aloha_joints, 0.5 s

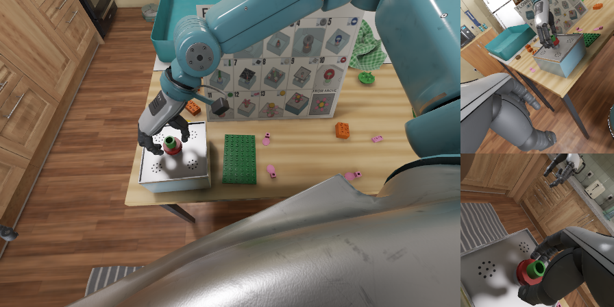R joints 113 26 -112 112 104 -34 -13, 403 12 119, 0 0 -100, -1 100 0, 47, tips 15 16 124, 24 77 126, 7 78 126. L joints 54 120 -59 140 126 -38 -31, 291 324 162, -14 -13 -98, -76 65 2, 28, tips 15 -17 124, 15 -77 126, 7 -43 74. Torso joints 255. Base. Camera 147 -26 489, 42 -19 -89, -41 -91 0
[0.942, 2.092, -1.023, 2.448, 2.199, -0.659, -0.538, 0.29, 0.015, -0.017, 0.124, 0.015, -0.077, 0.126, 0.007, -0.043, 0.074, 1.964, 0.458, -1.956, 1.957, 1.807, -0.601, -0.235, 0.49, 0.015, 0.016, 0.124, 0.024, 0.077, 0.126, 0.007, 0.078, 0.126, 0.255, 0.000, 0.000, 0.000]

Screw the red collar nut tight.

[0.943, 2.093, -1.023, 2.448, 2.201, -0.660, -0.539, 0.29, 0.014, -0.016, 0.124, 0.015, -0.077, 0.126, 0.007, -0.043, 0.075, 1.689, 0.232, -1.623, 1.465, 2.167, -1.390, -1.434, 0.49, 0.015, 0.015, 0.124, 0.024, 0.078, 0.126, 0.007, 0.078, 0.126, 0.255, 0.000, 0.000, 0.000]
